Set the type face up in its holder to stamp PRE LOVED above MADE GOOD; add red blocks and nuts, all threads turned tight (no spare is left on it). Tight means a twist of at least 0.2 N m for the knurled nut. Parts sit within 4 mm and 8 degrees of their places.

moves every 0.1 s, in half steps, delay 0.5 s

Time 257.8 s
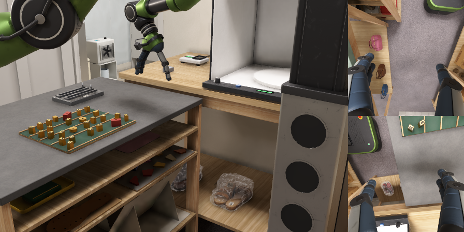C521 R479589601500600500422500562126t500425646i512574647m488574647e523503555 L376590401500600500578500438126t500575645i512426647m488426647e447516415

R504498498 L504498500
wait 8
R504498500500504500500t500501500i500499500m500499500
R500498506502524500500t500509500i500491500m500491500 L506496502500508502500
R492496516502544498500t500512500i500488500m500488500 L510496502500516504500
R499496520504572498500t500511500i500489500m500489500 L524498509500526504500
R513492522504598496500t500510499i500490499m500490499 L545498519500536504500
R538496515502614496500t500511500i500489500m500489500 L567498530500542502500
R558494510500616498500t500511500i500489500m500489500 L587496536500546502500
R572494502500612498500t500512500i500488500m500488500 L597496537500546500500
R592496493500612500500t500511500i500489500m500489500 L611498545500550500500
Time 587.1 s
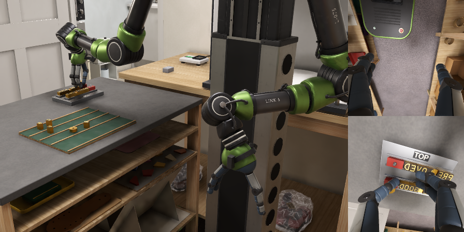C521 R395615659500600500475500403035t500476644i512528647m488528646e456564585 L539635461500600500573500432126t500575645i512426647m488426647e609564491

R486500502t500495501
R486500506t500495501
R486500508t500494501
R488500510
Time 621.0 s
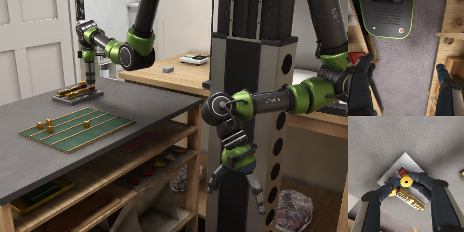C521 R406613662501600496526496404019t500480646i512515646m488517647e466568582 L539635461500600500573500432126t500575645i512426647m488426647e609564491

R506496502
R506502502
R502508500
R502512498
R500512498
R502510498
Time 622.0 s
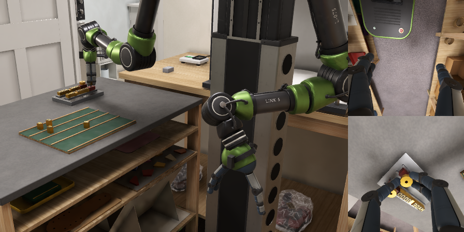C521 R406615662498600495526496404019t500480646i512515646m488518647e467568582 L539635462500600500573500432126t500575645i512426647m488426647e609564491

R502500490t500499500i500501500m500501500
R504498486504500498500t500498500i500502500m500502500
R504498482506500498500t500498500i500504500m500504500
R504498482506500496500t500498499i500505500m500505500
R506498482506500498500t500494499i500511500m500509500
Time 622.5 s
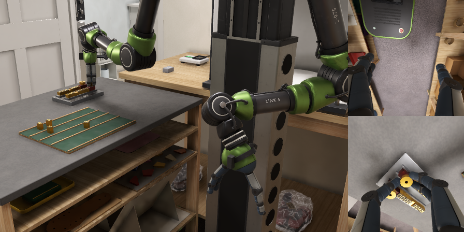C521 R406615662498600496526496404019t500480646i512515646m488518646e467568582 L539635461500600500573500432126t500575645i512426647m488426647e609564491

R510500486t500495499
R512500488
R514498492
R516498494t500503499
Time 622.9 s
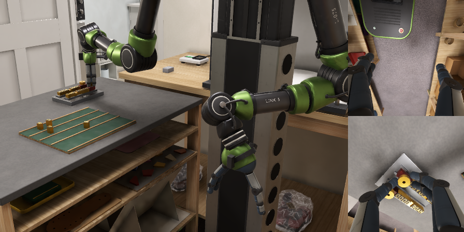C521 R407615660499600499526499404032t500472646i512519646m488522647e468569579 L539635462500600500573500432126t500575645i512426647m488426647e609564491

R516498494t500505499
R516498492t500506499
R516498490t500507499
R514498488t500508499
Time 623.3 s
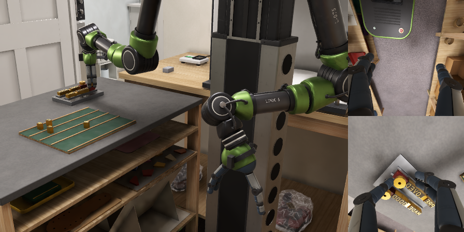C521 R408615658500600500526500404045t500465646i512527646m488528647e470570577 L539635461500600500573500432126t500575645i512426647m488426647e609564491

R512500486t500509499
R510500482t500510499
R505500480t500510499
R501498480t500509499
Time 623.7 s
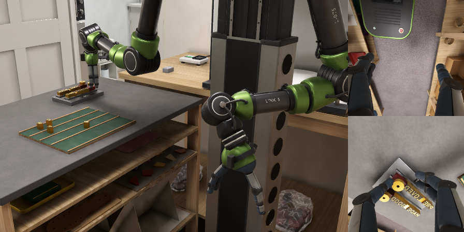C521 R410615658499600500526500404046t500465645i512528646m488528647e471571576 L539635462500600500573500432126t500575645i512426647m488426647e609564491

R497498480t500508499
R496498482
R494498484500498500500t500502500
R492498486t500499500
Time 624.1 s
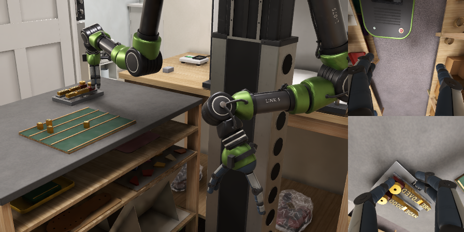C521 R412615655500600500526500403040t500471645i512528646m488528647e473571574 L539635462500600500573500432126t500575645i512426647m488426647e609564491

R492498486t500498500
R490498488t500497500
R488498490t500496501
R488498492t500495501
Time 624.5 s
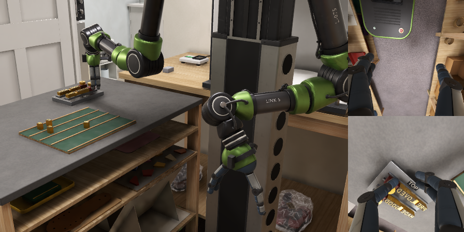C521 R412615653500600500526500403035t500476645i512528646m488528647e474572572 L539635461500600500573500432126t500575645i512426647m488426647e609564491

R486500494t500494501
R484500496t500494501
R484500500t500493501
R484500502
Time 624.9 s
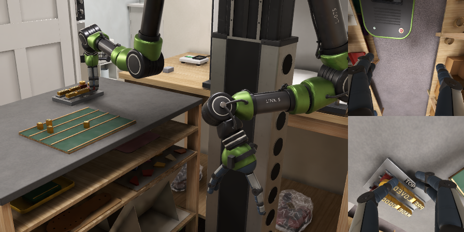C521 R411615651500600500526500404036t500475644i512528646m488528647e474572572 L539635461500600500573500432126t500575645i512426647m488426647e609564491

R484500506t500492501
R484500508t500491501
R486500510t500490501
R488500514t500489502
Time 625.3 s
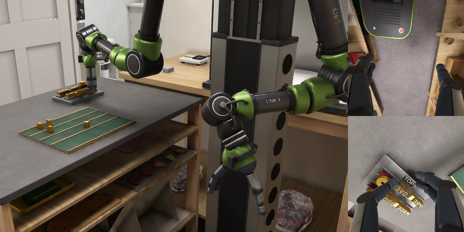C521 R408615650500600500526500404037t500474645i512528646m488528647e473572572 L539635461500600500573500432126t500575645i512426647m488426647e609564491

R490500516t500489502
R492500518t500488502
R497500520t500488502
R501502522t500488501
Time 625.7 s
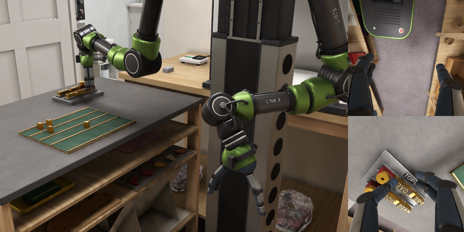C521 R406615650500600500527500404037t500474645i512528646m488528647e471571573 L539635461500600500573500432126t500575645i512426647m488426647e609564491

R505502522
R505500520t500496500
R506498516t500499500
R508498514t500503500
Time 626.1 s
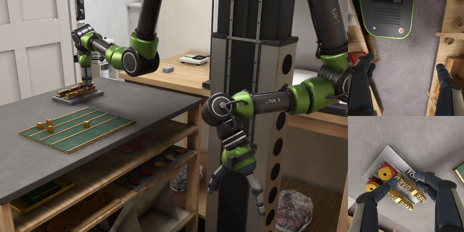C521 R403615651500600500527500404042t500469646i512528646m488528647e470570575 L539635461500600500573500432126t500575645i512426647m488426647e609564491

R510498512t500505500
R510498512t500506500
R512498510t500506499
R514498508t500507499
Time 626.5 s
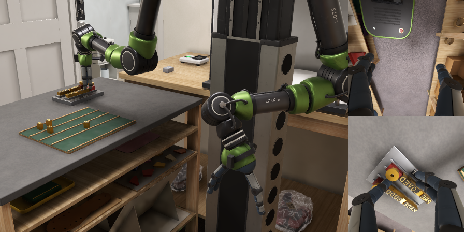C521 R404615655500600500527500404050t500461646i512528646m488528647e469570577 L539635462500600500573500432126t500575645i512426647m488426647e609564491

R518498506t500507499
R520498503t500507499
R520498499t500507499
R518498498t500508499
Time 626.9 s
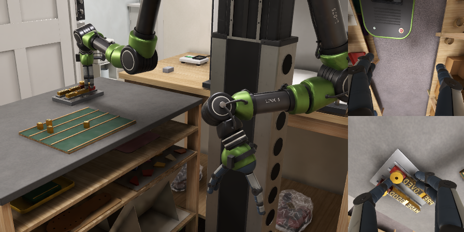C521 R405615657500600500527500404046t500465646i512528646m488528647e469570578 L539635461500600500573500432126t500575645i512426647m488426647e609564491

R518500494t500509498
R518500492
R518500490t500510498
R514498488
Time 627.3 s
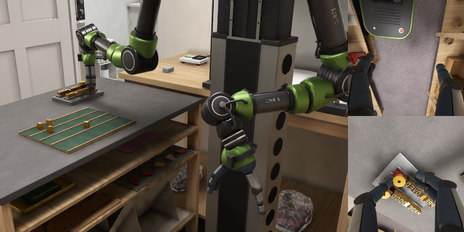C521 R407615658500600500527500404045t500466646i512528646m488528647e469570577 L539635462500600500573500432126t500575645i512426647m488426647e609564491

R512498486t500510498
R510498482
R507500480t500509498
R503500480t500508499
